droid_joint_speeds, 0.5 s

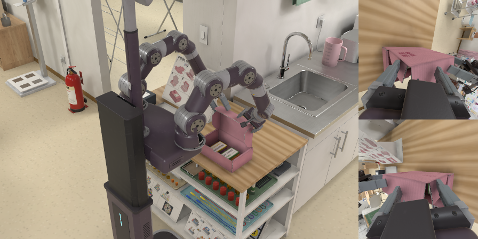R joints 14 32 44 78 69 45 -79, 501 -145 227, 24 62 -75, 18 -79 -59, 92. L joints -4 39 31 81 69 40 -57, 507 24 227, 11 -61 -78, -8 -79 61, 93. Torso joints 879. Base. Camera -870 -1142 1393, 56 61 -57, 73 -68 -1

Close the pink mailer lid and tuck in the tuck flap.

[0.06, -0.19, 0.29, 0.18, 0.22, -0.06, -0.39, 0.02, -0.02, -0.22, 0.33, 0.19, 0.36, -0.08, -0.45, 0.02, 0.000, 0.000, 0.000, 0.000]
